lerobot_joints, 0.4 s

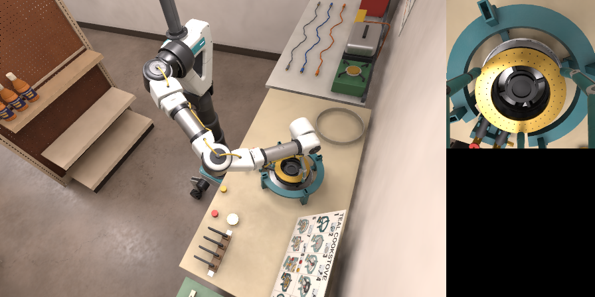R joints 66 25 -84 77 -108 84 -38, 528 -46 115, -6 -1 -100, 0 -100 1, 157, tips 0 -86 200, 74 42 201, -73 43 201. Torso joints 524. Base. Camera 725 -667 1222, -41 41 -82, 83 54 -14
{"j1.pos": 66.1, "j2.pos": 25.4, "j3.pos": -83.5, "j4.pos": 76.8, "j5.pos": -108.1, "j6.pos": 83.6, "j7.pos": -38.3, "grip.pos": 90, "thumb_x.pos": 0.0, "thumb_y.pos": -85.7, "thumb_z.pos": 200.0, "index_x.pos": 73.8, "index_y.pos": 42.3, "index_z.pos": 200.9, "middle_x.pos": -72.8, "middle_y.pos": 42.5, "middle_z.pos": 200.8, "t1.pos": 523.8, "forward.pos": 0.0, "left.pos": 0.0, "turn_left.pos": 0.0}

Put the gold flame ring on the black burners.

{"j1.pos": 65.8, "j2.pos": 25.1, "j3.pos": -83.6, "j4.pos": 75.8, "j5.pos": -108.5, "j6.pos": 82.8, "j7.pos": -38.7, "grip.pos": 82, "thumb_x.pos": 0.0, "thumb_y.pos": -51.0, "thumb_z.pos": 204.6, "index_x.pos": 30.6, "index_y.pos": 11.6, "index_z.pos": 203.9, "middle_x.pos": -31.9, "middle_y.pos": 15.6, "middle_z.pos": 203.8, "t1.pos": 523.9, "forward.pos": 0.2, "left.pos": -0.1, "turn_left.pos": 0.0}
